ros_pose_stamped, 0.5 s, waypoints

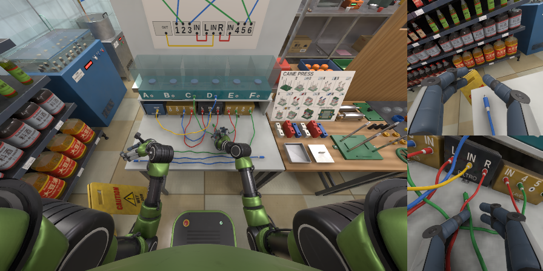R 597 -95 843, 93 5 -37, 19 -91 37, 17, tips 0 -18 145, 12 16 147, -12 16 146. L 411 364 926, 0 94 -34, 91 -14 -38, 26, tips 0 22 146, 12 -21 147, -12 -21 147. Base. Head 0 55. Camera 102 2 1504, 58 0 -82, 0 -100 0
right_pose: {position: {x: 0.5966, y: -0.0952, z: 0.8427}, orientation: {x: 0.807, y: 0.188, z: 0.551, w: 0.100}}
right_gripper: {position: 0.0172}
right_thumb: {thumb_x: 0.0000, thumb_y: -0.0180, thumb_z: 0.1449}
right_index: {index_x: 0.0115, index_y: 0.0163, index_z: 0.1465}
right_middle: {middle_x: -0.0115, middle_y: 0.0163, middle_z: 0.1463}
left_pose: {position: {x: 0.4114, y: 0.3645, z: 0.9265}, orientation: {x: -0.687, y: -0.447, z: -0.312, w: 0.480}}
left_gripper: {position: 0.0262}
left_thumb: {thumb_x: 0.0000, thumb_y: 0.0224, thumb_z: 0.1457}
left_index: {index_x: 0.0115, index_y: -0.0208, index_z: 0.1465}
left_middle: {middle_x: -0.0115, middle_y: -0.0210, middle_z: 0.1468}
base: {forward: 0.0000, left: 0.0000, turn_left: 0.000}
head: {pan: -0.002, tilt: 0.958}

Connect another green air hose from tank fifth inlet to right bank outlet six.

right_pose: {position: {x: 0.6202, y: -0.1185, z: 0.8373}, orientation: {x: 0.807, y: 0.191, z: 0.549, w: 0.104}}
right_gripper: {position: 0.0183}
right_thumb: {thumb_x: 0.0000, thumb_y: -0.0184, thumb_z: 0.1461}
right_index: {index_x: 0.0115, index_y: 0.0167, index_z: 0.1462}
right_middle: {middle_x: -0.0115, middle_y: 0.0167, middle_z: 0.1464}
left_pose: {position: {x: 0.4121, y: 0.3640, z: 0.9267}, orientation: {x: -0.687, y: -0.447, z: -0.312, w: 0.481}}
left_gripper: {position: 0.0260}
left_index: {index_x: 0.0115, index_y: -0.0205, index_z: 0.1460}
left_middle: {middle_x: -0.0115, middle_y: -0.0216, middle_z: 0.1461}
base: {forward: 0.0002, left: -0.0001, turn_left: 0.000}
